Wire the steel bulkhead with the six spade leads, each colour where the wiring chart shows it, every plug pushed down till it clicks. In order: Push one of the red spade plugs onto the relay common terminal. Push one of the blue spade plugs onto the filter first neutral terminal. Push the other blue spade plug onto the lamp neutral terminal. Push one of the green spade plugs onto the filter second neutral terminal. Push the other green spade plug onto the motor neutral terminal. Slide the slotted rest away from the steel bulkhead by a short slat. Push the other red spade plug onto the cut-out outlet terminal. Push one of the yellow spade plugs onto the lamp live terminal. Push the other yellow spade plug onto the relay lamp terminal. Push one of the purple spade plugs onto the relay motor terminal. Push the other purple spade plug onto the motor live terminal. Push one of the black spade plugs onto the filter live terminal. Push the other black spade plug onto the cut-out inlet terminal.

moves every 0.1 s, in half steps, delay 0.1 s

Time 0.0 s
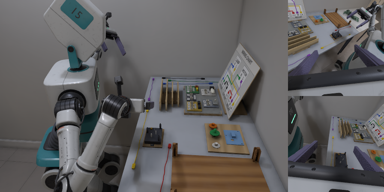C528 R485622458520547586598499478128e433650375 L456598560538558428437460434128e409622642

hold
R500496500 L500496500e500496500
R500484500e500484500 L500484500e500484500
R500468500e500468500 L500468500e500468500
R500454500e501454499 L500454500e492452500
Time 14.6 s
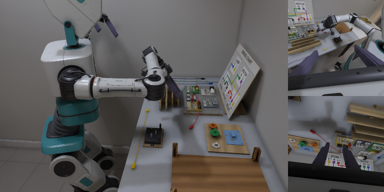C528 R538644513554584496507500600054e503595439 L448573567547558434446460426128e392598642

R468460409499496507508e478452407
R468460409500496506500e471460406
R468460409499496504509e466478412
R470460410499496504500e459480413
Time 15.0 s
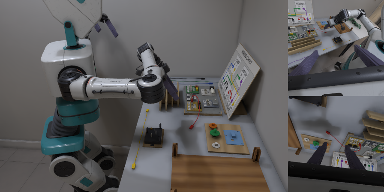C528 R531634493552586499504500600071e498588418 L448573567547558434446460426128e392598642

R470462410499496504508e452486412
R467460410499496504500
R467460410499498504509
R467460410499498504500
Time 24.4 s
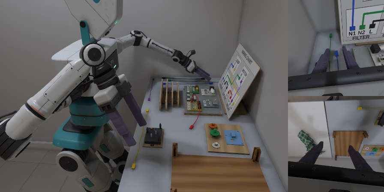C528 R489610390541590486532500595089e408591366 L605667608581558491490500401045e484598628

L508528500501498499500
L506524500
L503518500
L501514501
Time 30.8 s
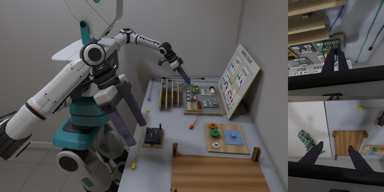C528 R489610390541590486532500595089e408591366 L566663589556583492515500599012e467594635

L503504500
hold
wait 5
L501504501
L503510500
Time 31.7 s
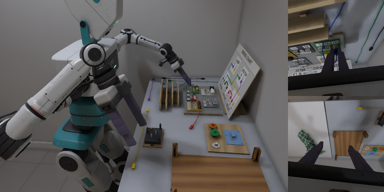C528 R489610390541590486532500595089e408591366 L567663589556583492515499599012e467595635

L501512499
L500512500
L500512500
L500512500
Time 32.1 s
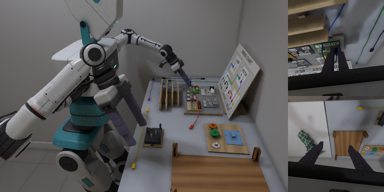C528 R489610390541590486532500595089e408591366 L567666589556582492515499599012e468595635

L500518500
L500524500
L500530500
L500536500
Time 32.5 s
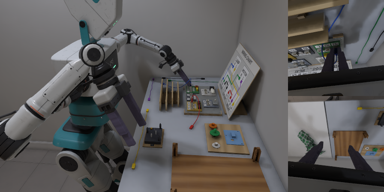C528 R488610389541590486532500595089e408591366 L567666589558581492515499599012e467595635

hold
hold
hold
L496522501500500506500
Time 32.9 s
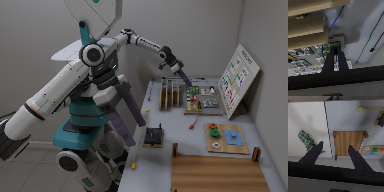C528 R489610389541590486532500595089e408591366 L567667589558581491515499599012e468595635

L496522501
L496520501
L496512501
L497504500500500506510
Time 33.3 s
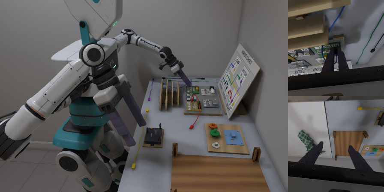C528 R489610389541590486532500595089e408591366 L567667589558581491515500599012e468595635

L497502500500500506507
hold
hold
L497496500
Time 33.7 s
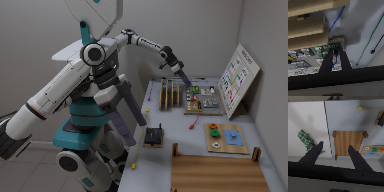C528 R489610390541590486532500595089e408591366 L567668589556583491515500599022e468595635

L486486503
L472474506
L459462508501500504500
L451456511503502511500
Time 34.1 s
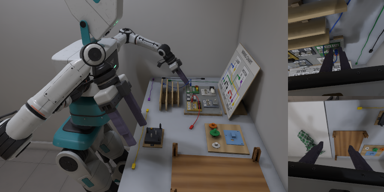C528 R489610390541590486532500595089e408591366 L561662590555583492515500599019e463593636

L456464514505506521500
L466476515506510528506
L473486516508512532500
L475490520506512534511
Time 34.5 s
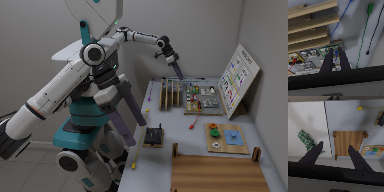C528 R489610390541590486532500595089e408591366 L553656593538592492522499598025e463592636

L476494522508510532500
L478496523511510532506
L478498526512510534500
L476496527511510532505
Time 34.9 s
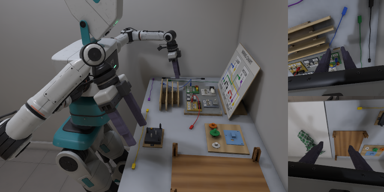C528 R489610390541590486532500595089e408591366 L548655598513599496530500595036e472594634

L475496526511510532500
L474498527513510532505
L475498529515512531500
L475498529515512531503
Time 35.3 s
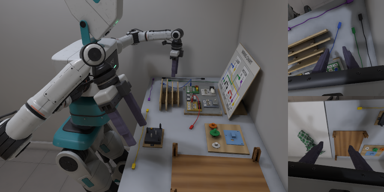C528 R489610390541590486532500595089e408591366 L542654604488599504538500593046e481596630

L474498527515510531500
L472498526516510529500e531496482
L474500525515510528500e529478484
Re497498500 L476502522515510528500e531464480
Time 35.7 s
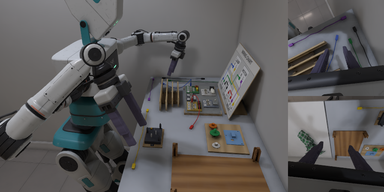C528 R489610390541590486532500595089e408590366 L536654610467593516545501589049e488595626

Re500502500 L478506520518510528500e535460475
L481508520518510528500e538468470
L485516516518510528500e539480465
L490524510517510525500e543494461
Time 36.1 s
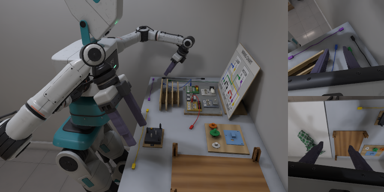C528 R489610390541590486532500595089e408591366 L531656614449581530552501586049e496588620

L496518504510506515500e528500474
hold
L499502501
hold
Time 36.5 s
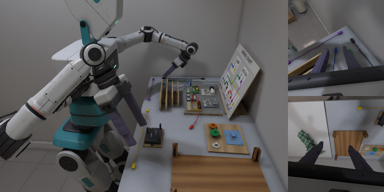C528 R489610390541590486532500595089e408591366 L531658614445576535554501584049e500588616

hold
hold
L489520503500498500477
L478540509500496500500
L475550512501494501500
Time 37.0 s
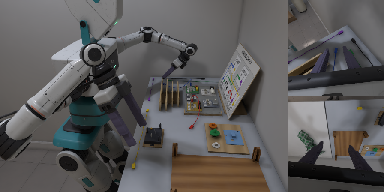C528 R489610390541590486532500595089e408591366 L528662615444576534553500585049e499590618

L478550509501492499500
L483542506501492499500
L490534504
L496526501
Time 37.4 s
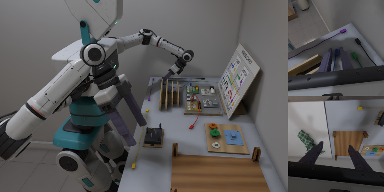C528 R489610390541590486532500595089e408591366 L525672617443575532548499588026e498593619

L499518501
L499510501
hold
L500502500500500500474
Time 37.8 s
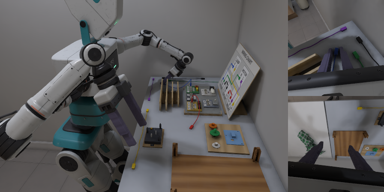C528 R489610390541590486532500595089e408591366 L524674617443575532549499587026e498594619

hold
hold
hold
hold
hold
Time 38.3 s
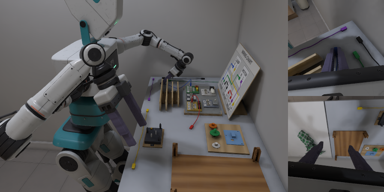C528 R489610390541590486532500595089e408591366 L524674617443575532549500587012e498594618

L500480500499498499500
L501456499497498494500
L508436489491496486500e468468525
L516424474487494476500
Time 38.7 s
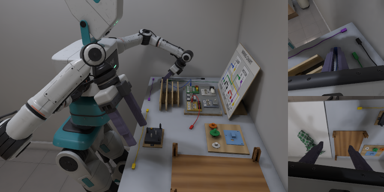C528 R489610390541590486532500595089e408591366 L525668616445578530548499588012e494590622

L523420456484492471500
L530424440484492471500
L532434426484492471500
L532446414484492471500
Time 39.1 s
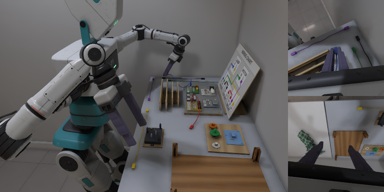C528 R489610390541590486532500595089e408591366 L531651606464591518543499590012e487586626

L532458406485492469500
L532468400484492468500
L533478402484492468500
L536484405484492468500e507486493
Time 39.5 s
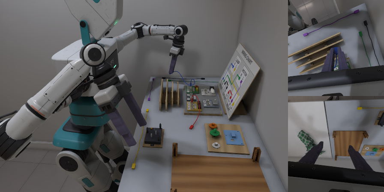C528 R489610390541590486532500595089e408591366 L538642585487599506537499593012e488584625

L545490413485492466500
L552494423485492466500
L560500438485492466500
L567504453487492465500
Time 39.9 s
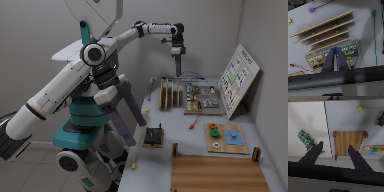C528 R489610390541590486532500595089e408591366 L549640567512599497531500595012e490582624

L572508469489492465500
L573514484489492465500
L572522503488492463500
L568530518491492463500
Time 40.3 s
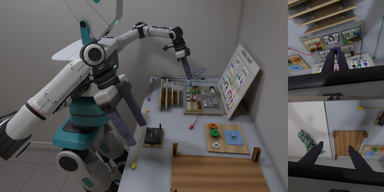C528 R489610390541590486532500595089e408591366 L565642561537592490525500597012e489586625

L560538536491492463500
L555548550491492463500
L551554554492492465500
L546556547495492468500
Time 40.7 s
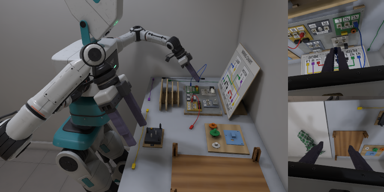C528 R489610390541590486532500595089e408591366 L577651569561578488519501598012e481592630

L540550530497494475500
L534542513498496482500e513508496
L528532505
L523522500
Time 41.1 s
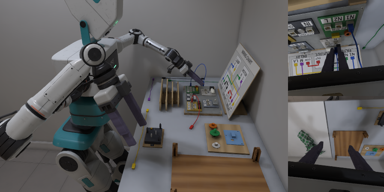C528 R489610390541590486532500595089e408591366 L586661574574566488515501599012e483594629

L511514500500500500500
hold
hold
hold
